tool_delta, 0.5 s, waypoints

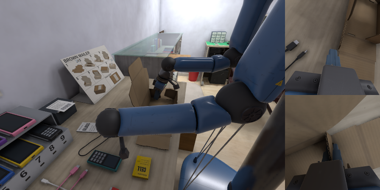R 72 428 698, -24 96 15, 45 -3 89, 7. L -60 407 413, 16 74 65, 99 -8 -15, 0. Base. Camera 1266, -2 51 86, 100 3 0

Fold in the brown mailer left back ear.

R498500506502503501493 L525510532500500488500 B500500500
